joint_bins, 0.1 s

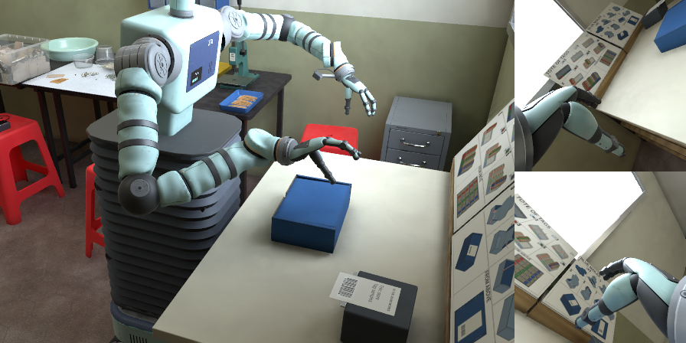R joints 21 45 -29 124 -22 -68 99, 552 -244 967, 85 -8 -52, 51 -12 85, 79, tips 13 -7 104, 18 85 105, 4 84 106. L joints 41 78 -40 119 67 -44 41, 513 242 914, 21 -13 -97, -84 49 -25, 78, tips 12 6 105, 18 -85 105, 3 -85 105. Torso joints 221. Base. Camera 685 -1211 1462, -29 84 -47, 94 33 2

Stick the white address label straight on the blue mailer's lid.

132 122 125 120 115 125 130 248 128 128 128 128 128 128 128 128 128 128 128 128 128 128 128 128 247 128 128 128 128 128 128 128 128 128 128 128 128 128
